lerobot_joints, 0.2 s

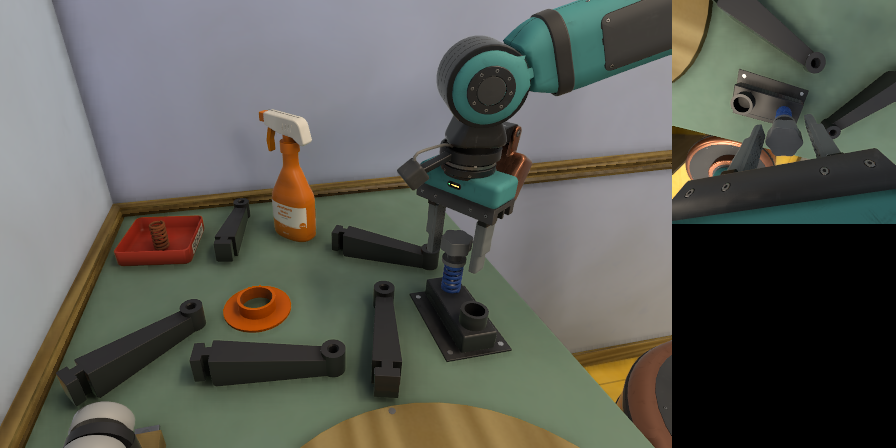R joints 0 6 105 0 69 136, 701 1 95, 0 0 -100, 70 -72 0, 56. Camera 837 494 424, 4 -86 -50, -100 -4 -1
{"j1.pos": -0.1, "j2.pos": 6.2, "j3.pos": 104.7, "j4.pos": 0.1, "j5.pos": 69.1, "j6.pos": 135.7, "grip.pos": 51}

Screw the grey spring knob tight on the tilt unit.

{"j1.pos": 0.0, "j2.pos": 5.9, "j3.pos": 103.7, "j4.pos": 0.1, "j5.pos": 70.5, "j6.pos": 135.6, "grip.pos": 55}
